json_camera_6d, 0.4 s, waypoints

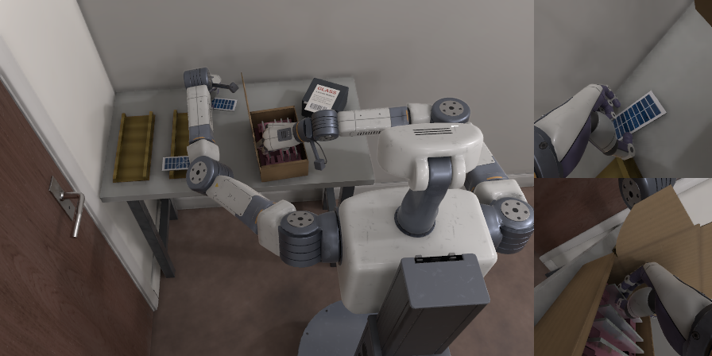R 4 -86 1501, -28 17 94, -95 6 -30, 0, tips 15 40 124, 23 53 126, 7 53 126, -10 43 56, -22 42 51. L -176 -256 1679, -4 56 83, -17 81 -56, 34, tips 15 -13 110, 15 -80 110, 6 -44 74, -10 -40 66, -21 -39 60. Base. Camera 2049, -4 -56 -83
{"right": {"position": [0.004, -0.086, 1.501], "rotation": [0.111, 0.984, -0.142, -0.953, 0.065, -0.295], "gripper": 0.000, "thumb": [0.015, 0.040, 0.124], "index": [0.023, 0.053, 0.126], "middle": [0.007, 0.053, 0.126], "ring": [-0.010, 0.043, 0.056], "little": [-0.022, 0.042, 0.051]}, "left": {"position": [-0.176, -0.256, 1.679], "rotation": [0.985, 0.160, -0.062, -0.168, 0.814, -0.556], "gripper": 0.034, "thumb": [0.015, -0.013, 0.110], "index": [0.015, -0.080, 0.110], "middle": [0.006, -0.044, 0.074], "ring": [-0.010, -0.040, 0.066], "little": [-0.021, -0.039, 0.060]}, "base": [0.000, 0.000, 0.000]}

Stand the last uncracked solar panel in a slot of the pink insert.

{"right": {"position": [0.003, -0.088, 1.498], "rotation": [0.113, 0.985, -0.133, -0.953, 0.069, -0.296], "gripper": 0.008, "thumb": [0.015, 0.035, 0.124], "index": [0.023, 0.058, 0.126], "middle": [0.007, 0.058, 0.126], "ring": [-0.010, 0.043, 0.056], "little": [-0.022, 0.042, 0.051]}, "left": {"position": [-0.174, -0.244, 1.689], "rotation": [0.985, 0.159, -0.063, -0.167, 0.815, -0.555], "gripper": 0.030, "thumb": [0.016, -0.018, 0.107], "index": [0.016, -0.075, 0.107], "middle": [0.006, -0.043, 0.075], "ring": [-0.010, -0.040, 0.067], "little": [-0.021, -0.039, 0.060]}, "base": [-0.001, 0.000, 0.000]}
